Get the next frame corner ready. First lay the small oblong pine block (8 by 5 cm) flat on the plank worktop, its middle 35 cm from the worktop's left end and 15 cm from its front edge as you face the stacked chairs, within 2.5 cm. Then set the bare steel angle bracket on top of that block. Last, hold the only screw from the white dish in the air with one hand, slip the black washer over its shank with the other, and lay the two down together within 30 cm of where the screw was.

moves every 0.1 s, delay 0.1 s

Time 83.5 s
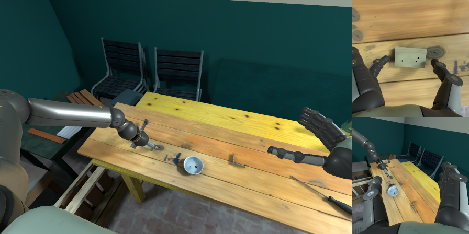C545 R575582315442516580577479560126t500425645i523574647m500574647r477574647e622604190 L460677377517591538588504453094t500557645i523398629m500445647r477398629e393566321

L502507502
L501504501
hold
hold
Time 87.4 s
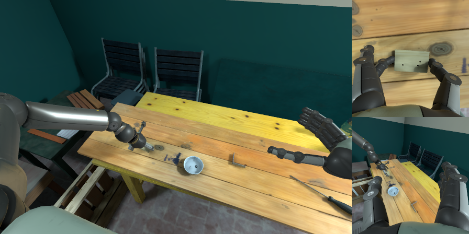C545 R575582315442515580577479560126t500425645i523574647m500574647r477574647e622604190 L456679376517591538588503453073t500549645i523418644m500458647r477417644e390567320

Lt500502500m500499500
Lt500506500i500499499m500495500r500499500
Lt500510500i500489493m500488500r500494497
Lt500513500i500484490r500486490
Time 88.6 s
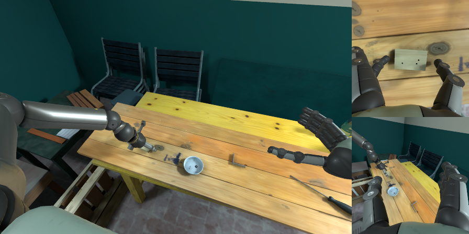C545 R575582315442516580577479560126t500425645i523574647m500574647r477574647e623604190 L457676375517591538588503453099t500563644i523401632m500446647r477401632e389566319

L531479490501498501500m500511500e516494514
L542484489501498501500t500493500m500512500r500498498e528497521
L548490489501498500500t500495500m500512500e536499524
L551492489501498500500t500494500m500512500e542503524
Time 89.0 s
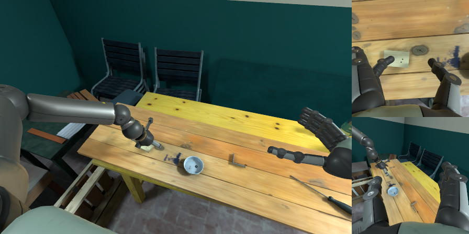C545 R575582315442516580577478560126t500425645i523574647m500574647r477574647e623604190 L469667371516591539589504455073t500549645i523401632m500458647r477399631e395563324

L551493488500498501500t500492500m500512500e546506523
L551493488500497500500t500491500m500512500e550504521
L551494488501497500500t500491500m500506500
L550494489502498500500t500490500m500505500
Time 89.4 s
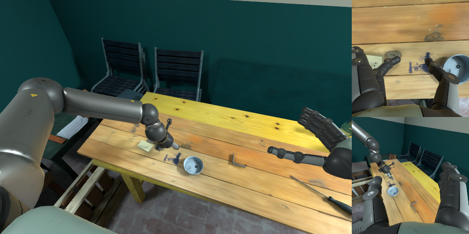C545 R575582315442516580577479560126t500425645i523574647m500574647r477574647e622604190 L491664366514590540591504458052t500542645i523401632m500472647r477400631e414565333

L551496488501498500500t500489500m500503500
L550497489501497501500t500488500
L551497488t500498499m500504499r500498498
L551498488501498500500t500495498i500498498m500510497r500500499
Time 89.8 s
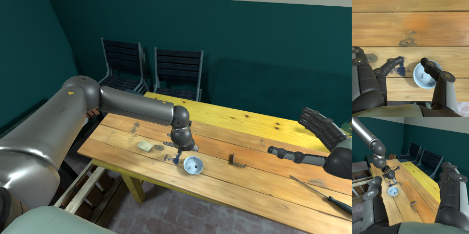C545 R575582315442515580577479560126t500425645i523574647m500574647r477574647e622604190 L514662362512590543592506462036t500531645i523401632m500477647r477400631e437567338

L550499488501497500500t500497500i500496497m500501500r500498498
L549500488501497500500t500498500m500501500
L550501489501498500500t500494499i500498498m500505498r500497498
L549502489501498500500t500498500i500498498m500497501r500496496
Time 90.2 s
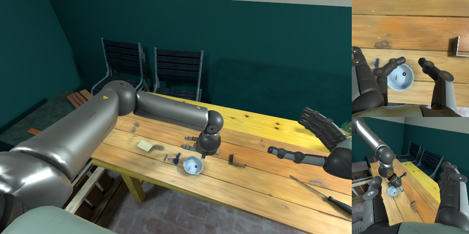C545 R574582315442515580577479560126t500425645i523574647m500574647r477574647e622604190 L539662356510589544594507466028t500527645i523399630m500481646r477401633e467570334

L549502489501498500500t500497500
L547502489501498500500
L543502490501498500500
L534501492
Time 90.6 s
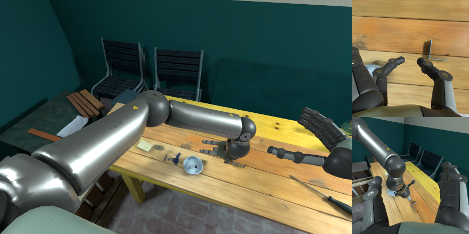C545 R574582315442515580577479560126t500425645i523574647m500574647r477574647e622604190 L558663352508589545595507468027t500524645i523398629m500479647r477398629e484572327

L521501494501499500500
L510500497
L503499499
hold
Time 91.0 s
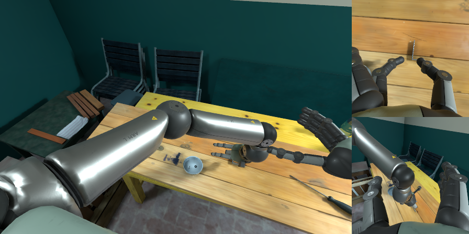C545 R574582315442515580577479560126t500425645i523574647m500574647r477574647e622604190 L569664350507589546595508470027t500523645i523397629m500479647r477398629e495573319

hold
hold
hold
hold
L498499500
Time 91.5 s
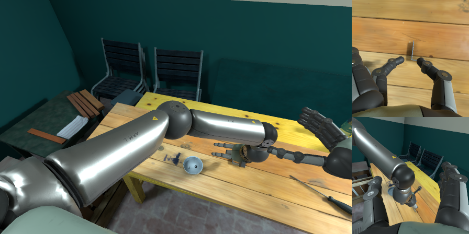C545 R574582315442515580577479560126t500425645i523574647m500574647r477574647e622604190 L569664350507588546595508470027t500523645i523397629m500479647r477398629e495573319

hold
hold
L498499499
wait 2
L500504501
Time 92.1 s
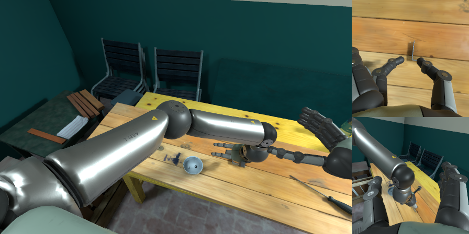C545 R574582315442515580577479560126t500425645i523574647m500574647r477574647e622604190 L569664350507588546595508470027t500523645i523397629m500479647r477398629e495573319

L501510503t500499501m500502500
L502518504t500499500m500503499
L503523506t500494498i500503503m500511496r500502502
L503523507500501500500t500498500i500499500m500501500r500500501
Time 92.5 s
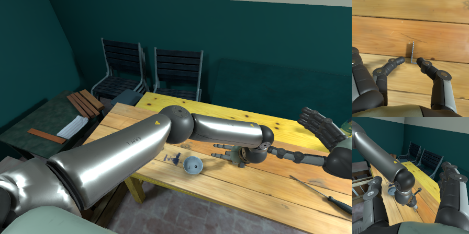C545 R574582315442515580577479560126t500425645i523574647m500574647r477574647e622604190 L570672352507588546595508470022t500522645i523398629m500482646r477398629e497577316

L502519507t500495499i500502501m500506499r500501502
L501512504t500501501i500499499m500496502r500499500
L499506503t500501501i500498498
L498502501i500497497
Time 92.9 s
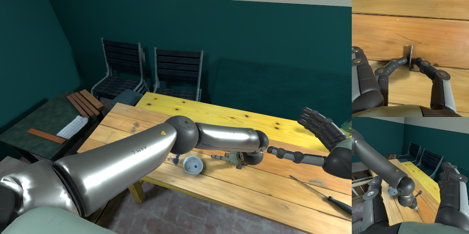C545 R574582315442515580577479560126t500425645i523574647m500574647r477574647e622604190 L571678355507588546595508469019t500520645i523400632m500483646r477398629e500581313

Li500497497
Li500497497
Lt500499500i500497497m500502500
Lt500495500m500505500
hold
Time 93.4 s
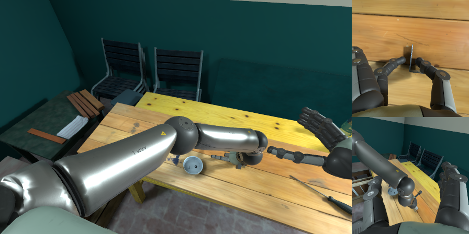C545 R574582315442515580577479560126t500425645i523574647m500574647r477574647e622604190 L571678355507588546595508469021t500520645i523400632m500482647r477398630e500581313

Lt500495500i500497497m500505500
Lt500495500m500505500
Lt500495500m500505500
Lt500495500m500505500
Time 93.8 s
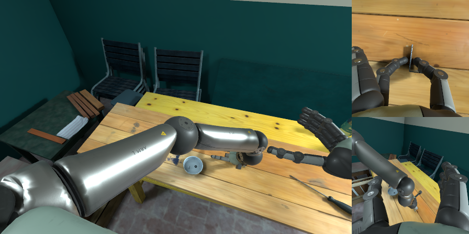C545 R574582315442515580577479560126t500425645i523574647m500574647r477574647e622604190 L571678355507588546595508469010t500515645i523401632m500488647r477398630e499581313

Lt500495500m500505500
L499499499t500495500m500505500
Lt500495500m500504500
Lt500497498m500506497
